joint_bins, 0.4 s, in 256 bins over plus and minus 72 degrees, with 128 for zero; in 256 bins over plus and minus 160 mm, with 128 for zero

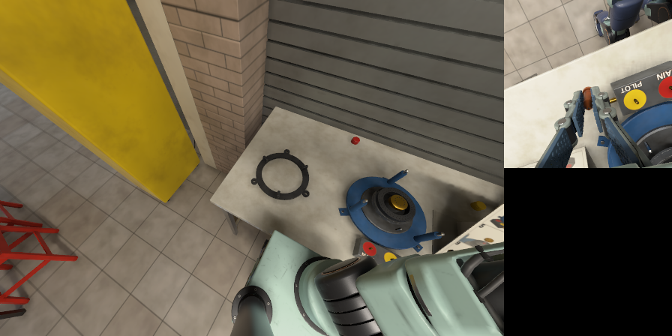R joints 40 22 -25 135 22 26 -76, 184 -300 107, 0 0 -100, 11 99 0, 13. Torso joints 389. Base. Camera -21 168 710, 45 25 -86, 49 -87 0

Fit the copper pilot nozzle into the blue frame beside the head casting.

108 121 132 120 113 141 137 0 128 128 128 128
